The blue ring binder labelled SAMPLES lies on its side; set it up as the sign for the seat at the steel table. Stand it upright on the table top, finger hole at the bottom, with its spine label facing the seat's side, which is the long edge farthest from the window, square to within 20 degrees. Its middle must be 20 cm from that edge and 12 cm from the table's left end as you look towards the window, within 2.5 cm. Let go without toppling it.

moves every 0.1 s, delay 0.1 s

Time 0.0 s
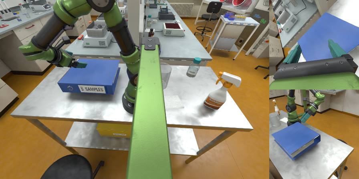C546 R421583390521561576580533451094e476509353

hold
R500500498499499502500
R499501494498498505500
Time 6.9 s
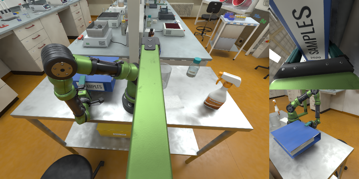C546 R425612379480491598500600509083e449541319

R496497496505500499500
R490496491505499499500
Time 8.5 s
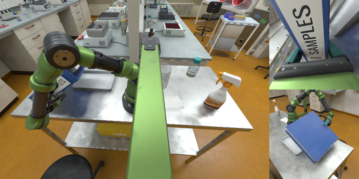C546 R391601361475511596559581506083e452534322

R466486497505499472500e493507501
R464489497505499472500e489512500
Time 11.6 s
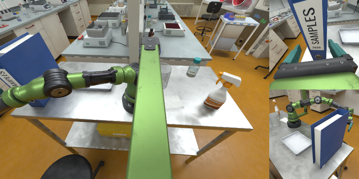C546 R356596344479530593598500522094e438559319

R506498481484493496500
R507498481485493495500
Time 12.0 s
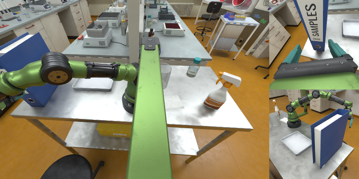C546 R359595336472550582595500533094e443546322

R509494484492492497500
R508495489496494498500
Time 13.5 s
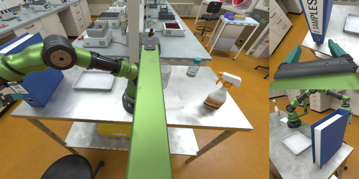C546 R363593328466562571590500544094e448537325

hold
hold
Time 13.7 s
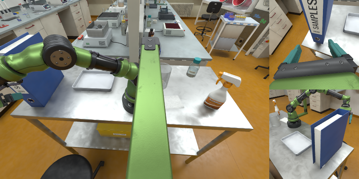C546 R363593328466562571590500544094e448537325

hold
hold
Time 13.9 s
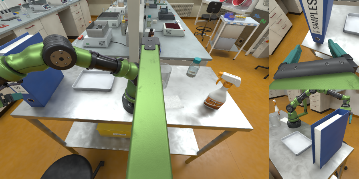C546 R363593328466562571590500544094e448537325

done
